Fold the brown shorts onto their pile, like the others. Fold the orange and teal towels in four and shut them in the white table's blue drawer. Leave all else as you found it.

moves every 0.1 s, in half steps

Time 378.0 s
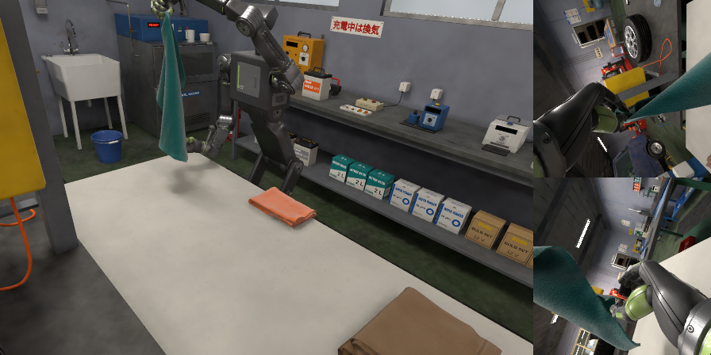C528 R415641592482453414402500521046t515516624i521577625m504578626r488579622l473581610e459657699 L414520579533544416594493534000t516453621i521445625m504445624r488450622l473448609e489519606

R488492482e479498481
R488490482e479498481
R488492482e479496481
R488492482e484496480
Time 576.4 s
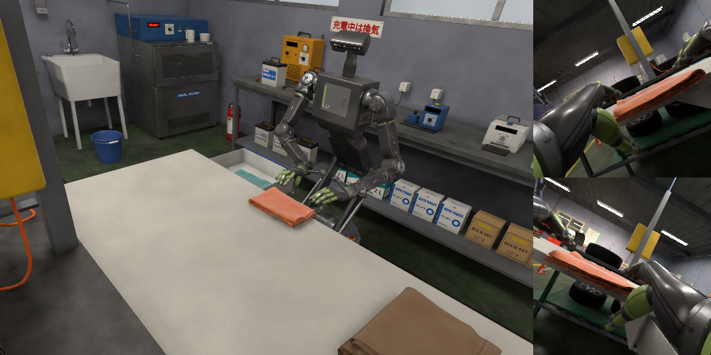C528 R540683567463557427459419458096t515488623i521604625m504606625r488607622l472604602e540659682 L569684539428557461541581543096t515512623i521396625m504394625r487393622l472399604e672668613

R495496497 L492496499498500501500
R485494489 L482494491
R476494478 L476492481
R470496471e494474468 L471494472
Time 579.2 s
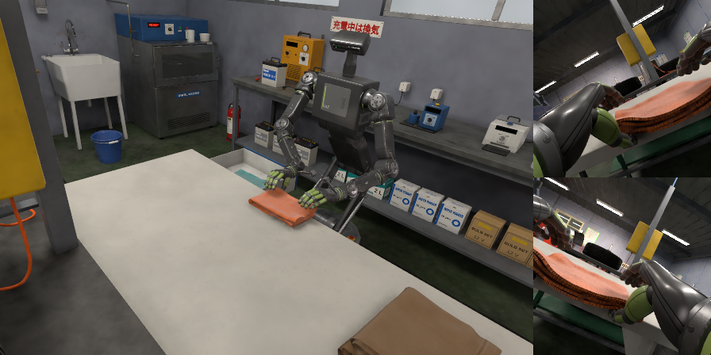C528 R526677552463557427459419458062t515509624i521587626m504585625r487585622l474583611e539648670 L555678525428557461541581542070t515498625i521411625m504415625r487414622l473415610e659664599

R504494505t500505500i500496500m500496500r500495500l499502499 L502494506t500495500i500505500m500504500r500504500l499499499
R504494505t500505500i500496500m500495500r500495500l499497498 L502494506t500491499i500510499m500505500r500505500l499504499
R502494506t500504500i500496500m500496500r500495500 L502494506t500498499i500508499m500505500r500505500
R502494506t500504500i500495500m500495500r500495500l499508498 L502494506t500496500i500505500m500505500r500505500l500504498
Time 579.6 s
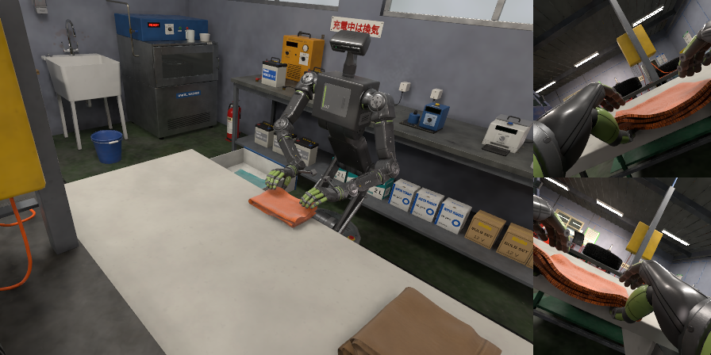C528 R527676553463557427459419458051t515514624i521581626m504579625r488579622l473580609e538648670 L555677525428557461541581542052t515488624i521421625m504421625r487420622l473421610e660664599

R502494506t500504500i500495500m500496500r500496500 L502494506t500496500i500505500m500505500r500505500l500500499
R502494506t500504500i500495500m500495500r500494500l500507499 L504494505t500496500i500505500m500505500r500505500l500503500
Rt500504500i500495500m500496500 L504494505t500496500i500505500m500505500r500505500l500504500
R501496504t500504500i500495500 L501494504t500496500m500503500
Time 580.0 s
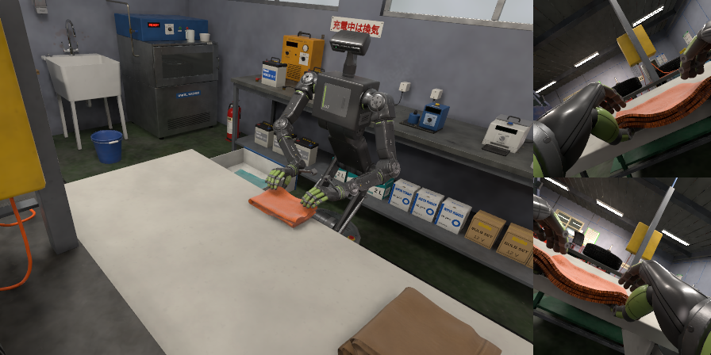C528 R527676553463557427459419458040t515519624i521575626m504573625r488573622l473588609e538649671 L556677526428557461541581542041t515483624i521427625m504427625r487426622l473424609e661664599

Rt500502500i500498500r500497500 Lt500496500
Rt501514498i500492499m500495499r500495500 Li500501500m500501500r500503500l500503500
Rt500503500i500496500m500497500r500498500l500499500 Lt501488498i500506499m500504499r500506500l500506500
Rt499499500i500499500m500499500r500497500l500488500 Lt500496500i500503500m500503500r500502500l500503500
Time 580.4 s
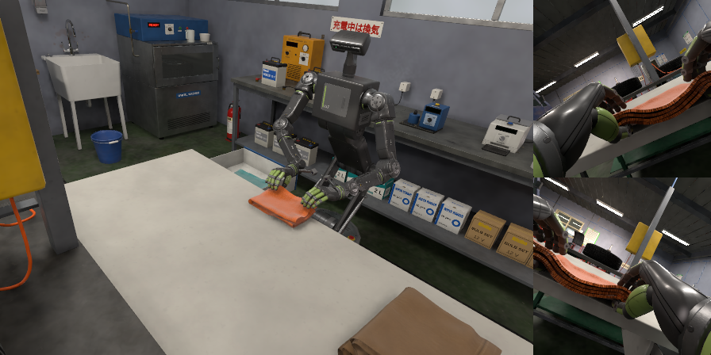C528 R527676554463557427459419458028t516526624i521569625m504569625r488569622l473585610e538649671 L556676526428557461541581542030t516475624i521431625m504430625r487431622l473429609e661664599

R503496503t500509498i500494499m500496499r500495500l500479499 L501494504t500492499i500504500m500502500r500504500l500504500
Rt500499500i500499500m501500500r500500499l499497499 Lt501478493i500511497m500507498r500504500l500504500
R500496503t500508499i500495499m500498500r500497500l500500499 L501496502t500496500i500502500m500502500l500504500
Rt499498502i500501501r500501500l500497499 L500498500t501488496i500507498m500505499r500504500l500504500
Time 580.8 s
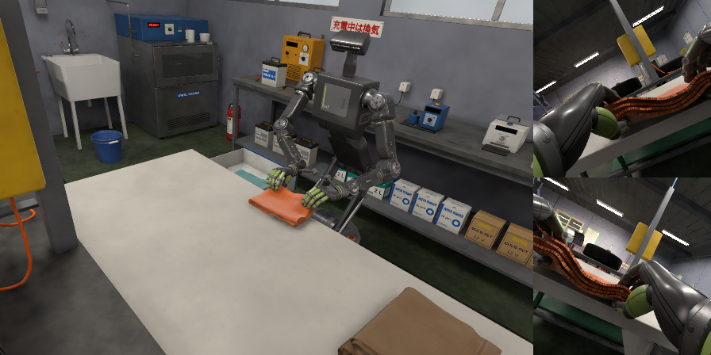C528 R527676554463557427459419458022t515530623i521565625m504568625r488566622l473575610e538649671 L556676526428557461541581542015t516465622i521436624m504434624r487435622l473433609e661664599

R497498500t501513497i500493498m500496499r500496500l500489499 L497498500t502477490i499515496m500508498r500504500l500503500
R497498500t503528489i500484495m500491497r500495500l500490500 L497498500t504467482i499521492m501512496l500503500
R497498500t505539479i499477491m500487496r500494500l500493500 L497500500t504470484r500503500l500503500
R497500500t504532482i499480492 L497500500t504470483i500520492m500510497r500503500l500503500
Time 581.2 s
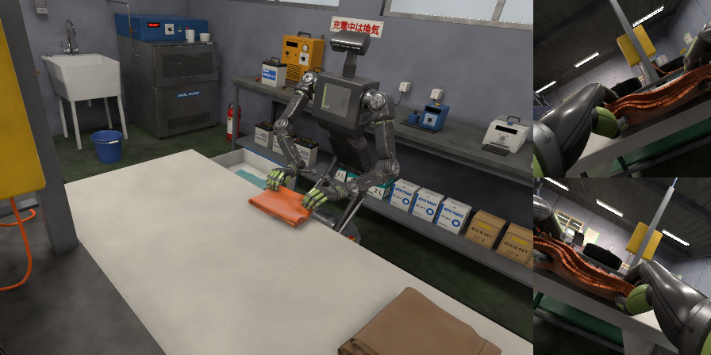C528 R527676553463557427459419458006t516540621i519561624m504561623r488561622l472563609e538649671 L555677525428557461541581542005t516459621i520439624m505439624r487439622l473437609e660664599

R497500500t504531482i500479492m501491497r500497500l500497500 L498500501t504470483i500521492m500510497r500504500l500503500
Rt505532482i501478492m501491497r500497500l500497500 Lt504470483m500511497l500503500
Rr500497500l500497500 Lt503472485i500521492r500503500l500503500
Ri499477491m500490497r500497500l500497500 Lt504471484r500503500
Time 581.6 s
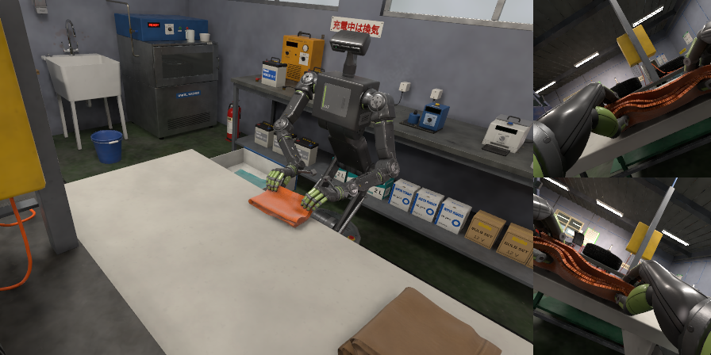C528 R526676553463557427459419458005t516540622i519561625m505560624r487558622l472559609e538648670 L555677525428557460541581542005t517459621i521439625m504440625r487442622l473441609e660664599

Rt505534480i500476490m500489496r500496499 L498498501t504467481i500523490m501512495l500502500
Rt505535480i500475490m500489496l500498500 Li498524490r500503499l500502500
Rt505536479m500489495l500498500 L500496503t503466481
Ri498475489m500488495r500497500 Lt503466480m500513494
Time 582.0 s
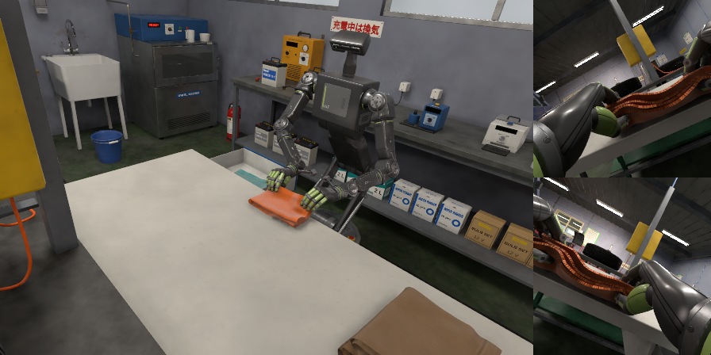C528 R526676553463557427459419458005t517539622i522559625m504559624r487556622l472557609e538648670 L555677525428557461541581542005t518459622i522439625m504440625r487444622l473443609e659664599

Rt505537478l501498500 Li498525489r501503500l500501500
Ri498474488m501488495r500497500 Lt503465479
Li499526489l500501500
Rm502488495l500499500 Lr500502499
Rr500498499 Lm501513495l500501500
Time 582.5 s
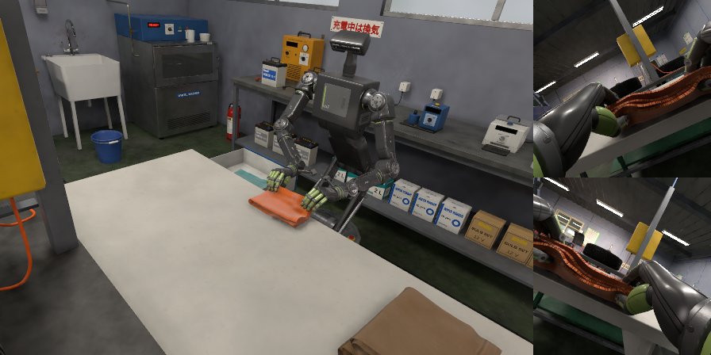C528 R526676553463557427459419458004t515539622i520560625m504558624r487554623l473555609e538648670 L555677525428557461541581542004t517459622i520439625m503441625r488445622l473444609e660664599

Lr500502499
R500496503t506538478 Li500527488m502514494l500501500
R500496506r501498499 Lt504464478r500503499
Ri500473488m500487495 L500496503
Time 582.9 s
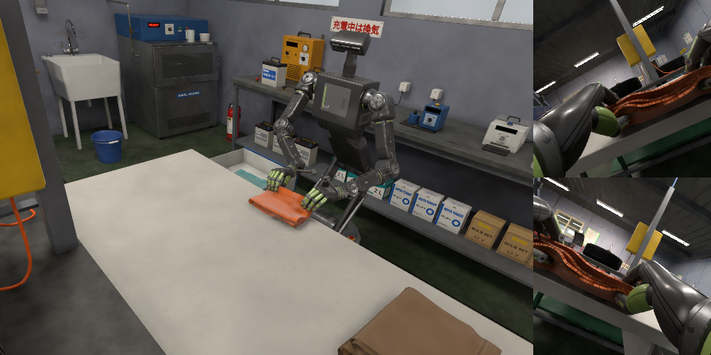C528 R526676553463557427459419458004t516540622i520560626m504558625r487554622l473554609e538648671 L555677525428557461541581542004t517459622i519440626m505442625r487446622l473446609e660664599

hold
Rr500497499l500499500
Rt506539477i500472487m501487494
hold
R500496503
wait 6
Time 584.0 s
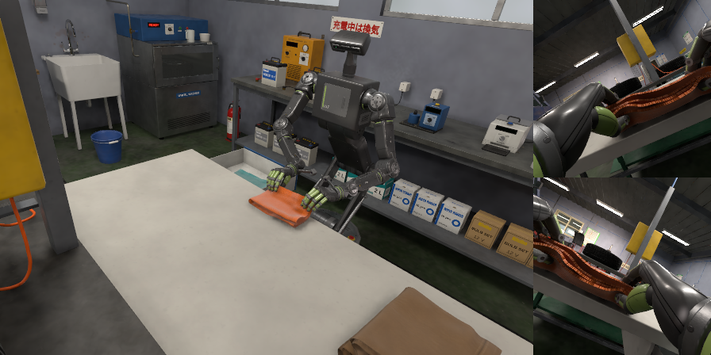C528 R526676553463557427459419458004t516539623i520560626m504558625r487553622l472553609e538648671 L555677525428557461541581542004t517460622i519440626m505442625r487446622l473446609e660664599

R500488503503502497500e492490496 L500486503502500499500
R500476503505502493500e482482497 L500476503505500496500
R500466503506500492500e475478498 L500466503506500492500
R500460506509500492500m501486494l500499500e472478501 L500458506508500491500
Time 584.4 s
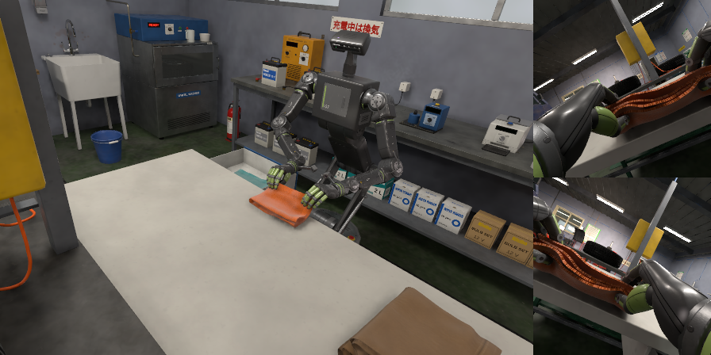C528 R526672553465561429456422455004t516539623i520560626m504558625r487553622l472553609e534645671 L555673525430560462543578544004t517460622i519440626m505442625r487446622l473446609e663661595

R498456507512500490500 L499452508511500491500t504463478
R496452508511500488500r500497500 L499452511512500490500
R496448511511500488500t506540476i499472487 L499450514511500488500l500501500
R497448515511500488500 L499448517511500488500m500514494
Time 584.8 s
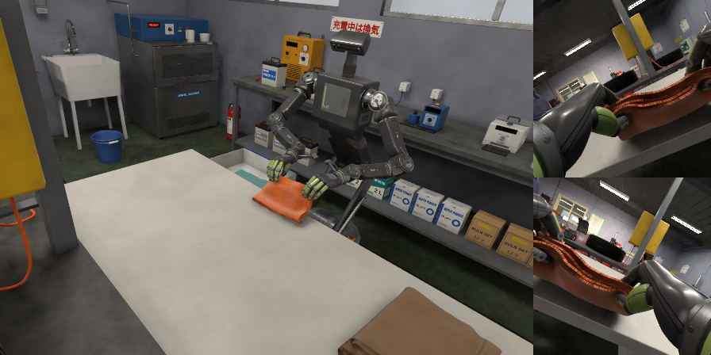C528 R526663555470569434450430449004t516539623i521559626m503557625r487552622l472552609e528641672 L555663527435569467549571551004t517460622i519440626m505442625r487446622l473446609e668651585

R495446522511500488500e468470506 L495446522512500490500
R492446528511500488500e465468509 L492446528512500490500
R489454530512500490500i497472487 L490454532511500488500i500527488e500454466
R486464533512500490500 L490464535511500488500t505462477
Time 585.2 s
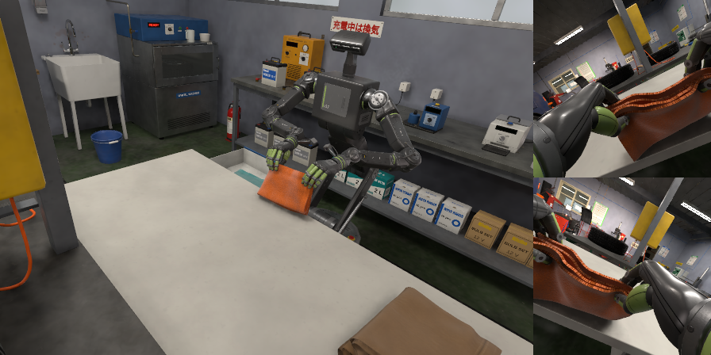C528 R525652560476577441445439443004t516538623i522558626m503557625r487552623l472552609e520635674 L554653533441577474555562557004t517460622i520441626m505442625r487446622l473447609e669640577

R487476537509500489500l500499500 L487476537511500491500
R485484541506500492500t505542475m502486493r501498499 L484484543508500494500r500503500
R482490547506500495500 L480488548506500495500t504461477m500514493
R477492553505502496500 L479492552503500495500
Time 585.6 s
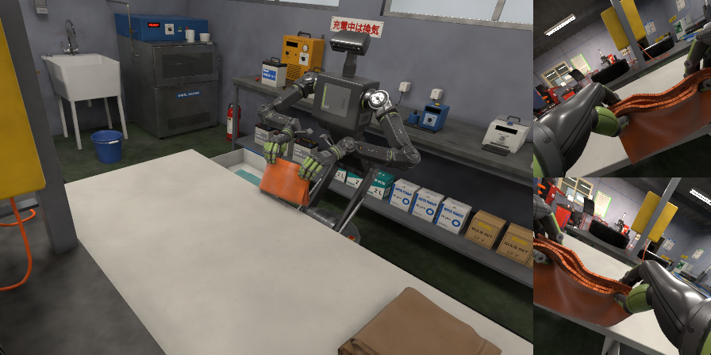C528 R522649569481582446441446440004t517538624i522558626m505556625r487551622l472551609e515633681 L550650541446581479558554561004t517461623i521441626m504442626r487447623l473447609e666639575

R474492556505500496500t505542475 L474492556503500495500l500501500
R473494555506500495500 L473492555506500495500r501502499
R470494552505500493500 L470494552506500495500
R468496548503500495500 L469496550505500496500
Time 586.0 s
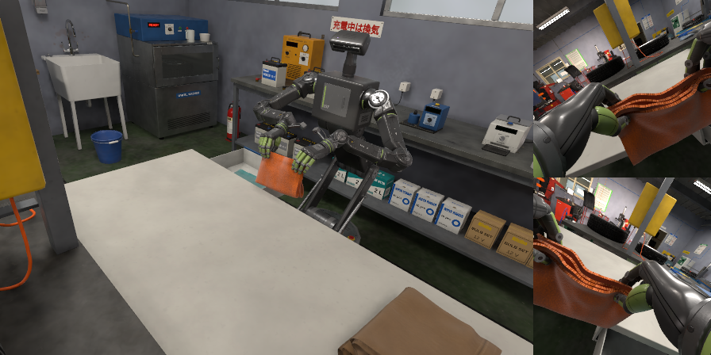C528 R517648580483584448439450438004t517538624i522558626m506556625r487551622l472551609e509633691 L545649552449584481560550562004t517460623i521441626m504442626r487447623l472447609e658643576

R465496545503500497500 L466496547503500497500e456512504
R465496543 L465498543e457510505
R465498543502500499500 L464498544
R464500544 L464498544502500499500
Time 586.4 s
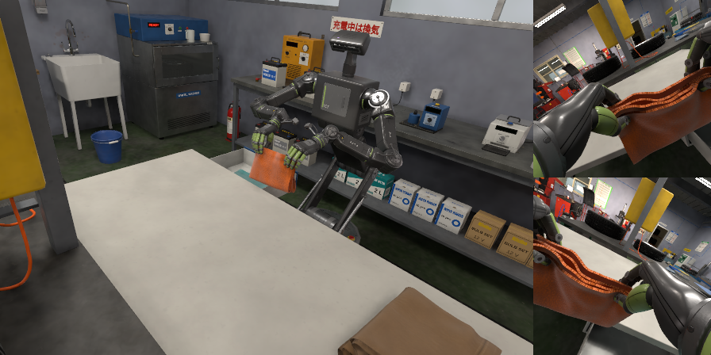C528 R508648590485585450439452437004t517538624i522558626m506556625r487551622l472551609e504632701 L537649563450585483561548563004t517460623i521441626m504442626r487448622l473447609e648646578

R463498542502500499500 L464496541
R463496542502500499500 L464496541
R463498542502500499500e485482547 L464498541502500499500
R464498541502500499500 L464500541
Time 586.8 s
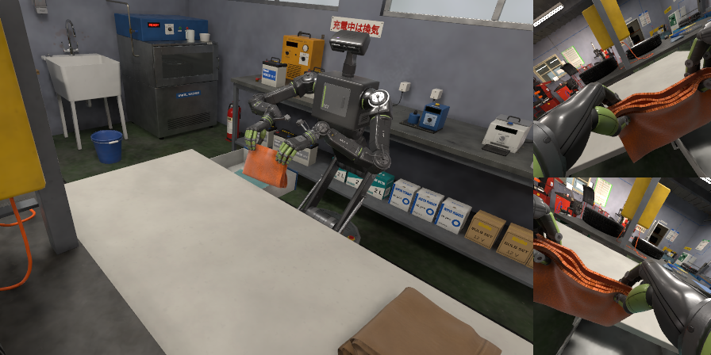C528 R500648599486586451438454437004t517538624i522558626m506556625r487551622l472551609e501630712 L529649572451586484561547564004t517461623i521441626m504442625r487448622l473447609e638648581

R463496540502500499500 L463498542
R464498541502500499500 L463496540502500499500
R464498541502500499500 L463498540e452498515
R463498540 L463498540
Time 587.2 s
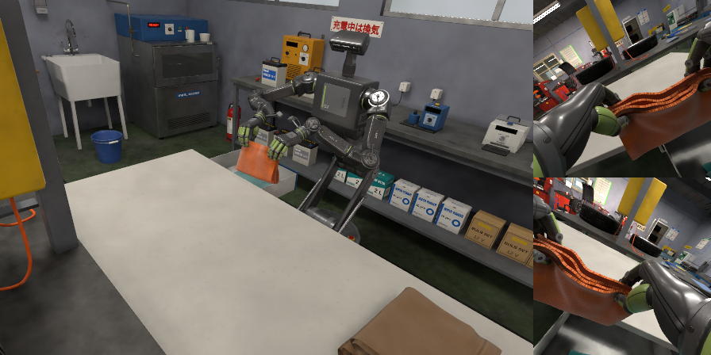C528 R492648608487586451438455436004t517538624i522558626m506556625r487551622l472551609e499626723 L520649581452586484562546564004t517461623i521441626m504442625r487448622l473447609e627650585

R461498541 L463498540
R463500542 L464500541
R461500544 L463500542
R460502542e499476543 L460502542
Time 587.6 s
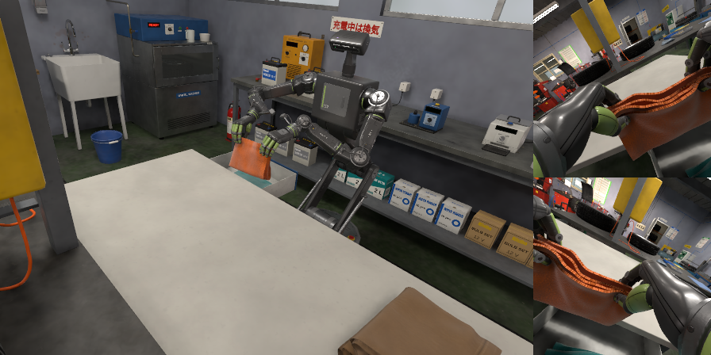C528 R483648618487587452438455436004t517538624i522558626m506556625r487551622l472551609e499623733 L511649590452586484562546564004t517461623i521441626m504442625r487448622l473447609e617650590

R460504542 L460504542
R463504542 L461506541
R466506540 L464506538e463494524
R467508536 L467506536
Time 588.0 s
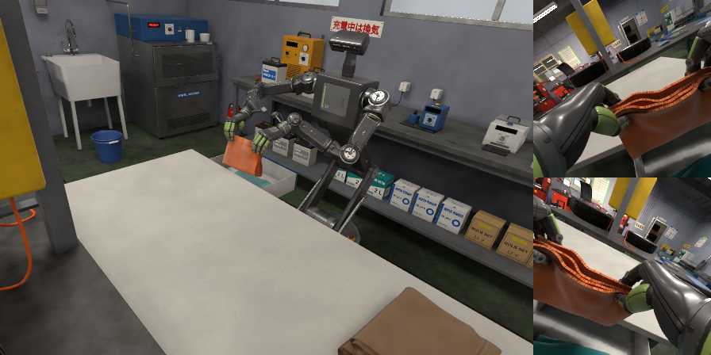C528 R473650627487586451438455436004t517538624i522558626m506556625r487551622l472551609e500619742 L502651599452586484562546564004t517461623i521441626m504442625r487448622l473447609e608650597

R472510529 L474508528
R478514524 L480516525
R481526521 L484526524
R486536520 L487536522
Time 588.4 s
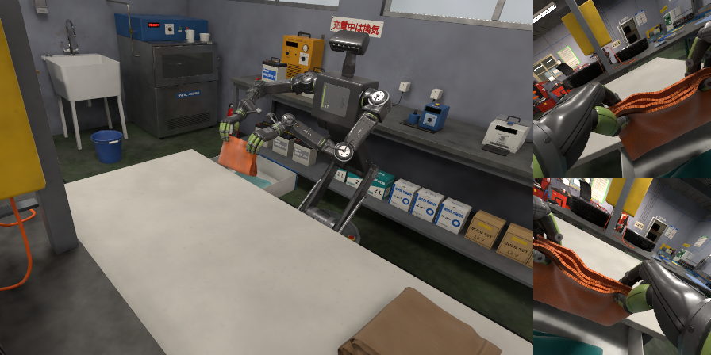C528 R467654632487586451438455436004t517538624i522558626m506556625r487551622l472551609e501618746 L496655605452586484562546564004t517461623i521441626m504442625r487448622l473447609e604650602

R487544516 L491544518
R490546513 L495546515
R495540510 L496540511
R498530504 L498530507e500504506
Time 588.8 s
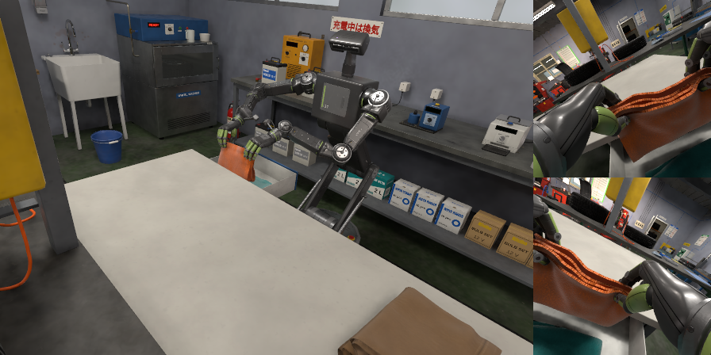C528 R465664636487587452438455436004t517538624i522558626m506556625r487551622l472551609e503622748 L494665608452586484562546564004t517461623i521441626m504442625r487448622l473447609e604653606

R501514502 L503516503
hold
L503498500502500499500
hold
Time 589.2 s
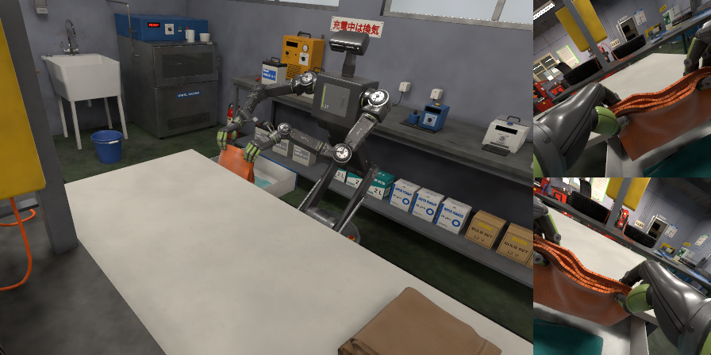C528 R464666636487586451438455436004t517538624i522558626m506556625r487551622l472551609e503623748 L494667609452586485562546564004t517461623i521441626m504442625r487448622l473447609e604653606

hold
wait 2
R504498499 L504496499
R506496498 L506496498
hold
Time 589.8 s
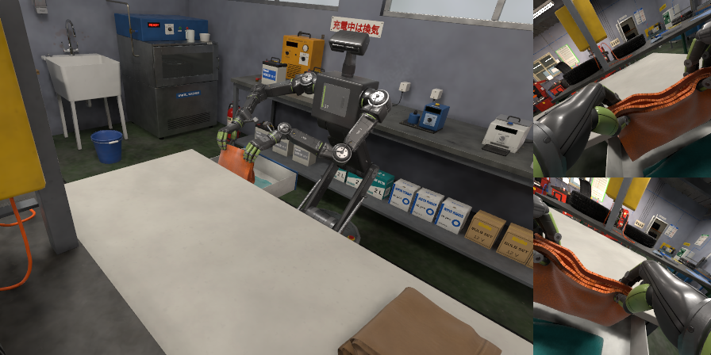C528 R465666636487586452438455436004t517538624i522558626m506556625r487551622l472551609e503623747 L494667609452586485562546564004t517461623i521441626m504442625r487448622l473447609e604653606

hold
hold
hold
R502504499 L503506500
R502510499 L503514500498500501500
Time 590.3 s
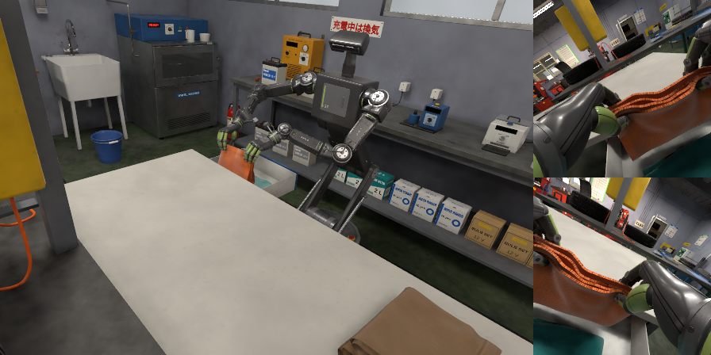C528 R465667635487586451438455436004t517538624i522558626m506556625r487551622l472551609e503624747 L494668609452586485562546564004t517461623i521441626m504442625r487448622l473447609e605654606

R502516499 L504522502
R502520499498500501500 L504526502500500503500
R502522499497500503500 L507528502500500503500
R502520499 L507528502497500503500
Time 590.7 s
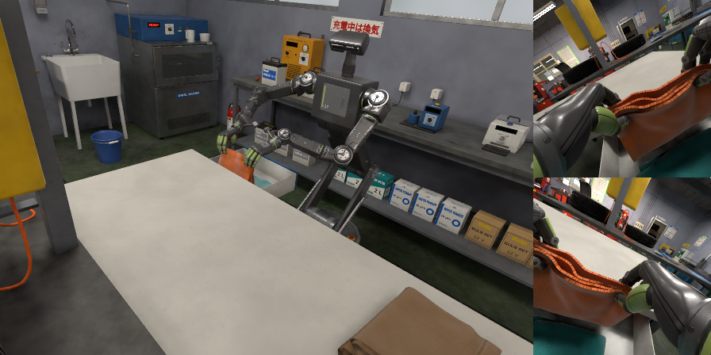C528 R464672635486586450438453437004t517538624i522558626m506556625r487551622l472551609e505627746 L495675609451585484561547563004t517461623i521441626m504442626r487448622l473447609e607656608

R503520500500500503500 L505526503
R503518500498500504500 L507524505498502501500
R503518500 L508520506
R503514503498500501500 L510518505500500503500
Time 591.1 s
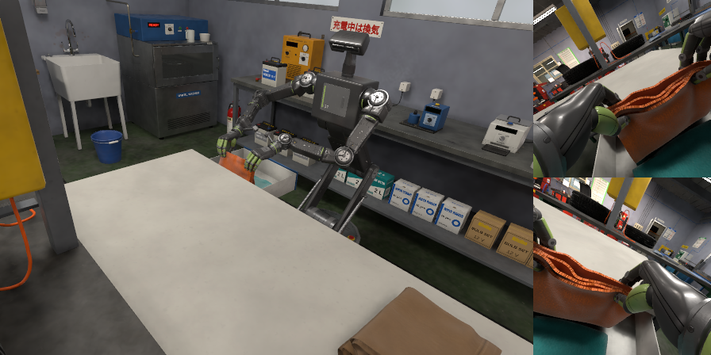C528 R464677635484585449439451437004t517538624i522558626m506556625r487551622l472551609e506632746 L495680610450585483561549562004t517460623i521441626m504442626r487448622l473447609e609658609

R505512503498500501500e506508500 L509514508
R510510505498500501500e505508503 L512512511498500501500
R516508513e510508512 L516508515
R522508520e512506521 L521506519
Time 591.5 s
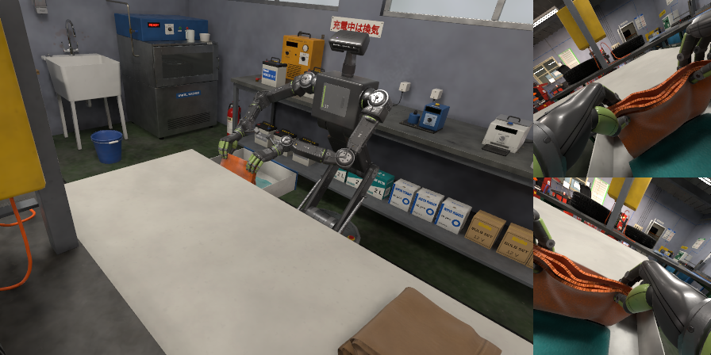C528 R466679637484584449440450437004t517538624i522558626m506557625r487551622l472551609e508634747 L498683613449584482561550562004t517460623i521441626m504442626r487448622l473447609e611660610

R522506523e511502522 L522504520
R522508523 L522508520
R520508520502500499500 L521510519502500499500e510506502
R520512517503500497500 L520510517503500497500
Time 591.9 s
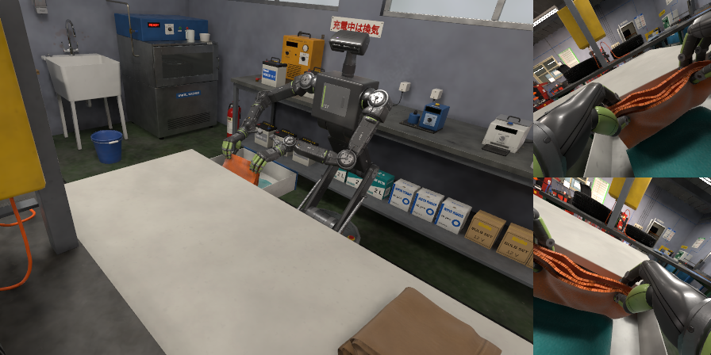C528 R470682642484585449439451437004t517538624i522558626m506556625r487551622l472551609e511634752 L502685617449584483561549562004t517460623i521441626m504442626r487448622l473447609e614662611

R519512516503500497500 L519512516
R520514517503500497500 L519512516503500497500
R517514517503500497500 L519512516
R516516515503500497500 L516514515503500497500
